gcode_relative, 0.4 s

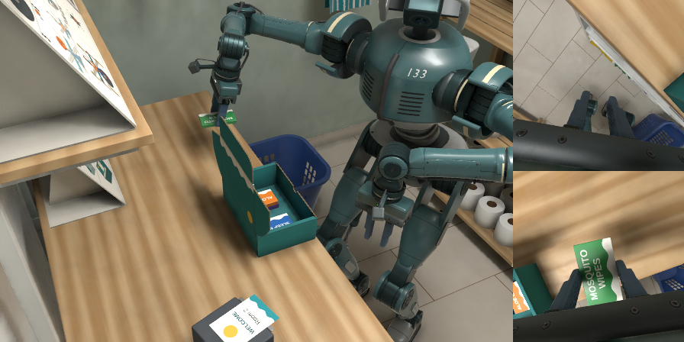R 411 -349 995, 21 -13 -97, -50 -87 1, 54. L 428 197 934, 8 0 -100, 15 -99 2, 28. Base. Camera 1215 624 1840, -54 -55 -64, -71 71 -2

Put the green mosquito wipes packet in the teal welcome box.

T1 G91 G1 X17.7 Y113.9 Z13.0 A-0.1 B0.1 C2.5 S48.0
